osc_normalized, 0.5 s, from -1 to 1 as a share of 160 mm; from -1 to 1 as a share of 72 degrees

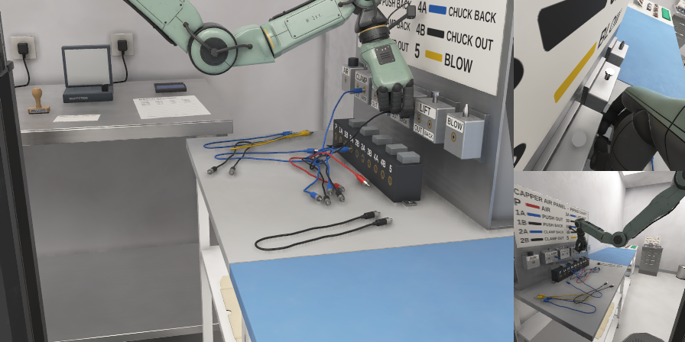R 761 -67 162, 24 29 -93, -1 -95 -30, 0, tips 20 43 128, 24 69 132, 8 55 75, -14 51 67. Base. Camera 219 -1326 477, 17 93 -32, 98 -18 -1

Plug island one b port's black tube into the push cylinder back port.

[0.000, 0.000, 0.000, 0.000, 0.000, 0.000, 0.80, 0.007, -0.048, 0.000, -0.008, 0.061, -0.006, 0.000, -0.004, 0.046, 0.000, -0.007, 0.039, -0.002, 0.000, 0.000]
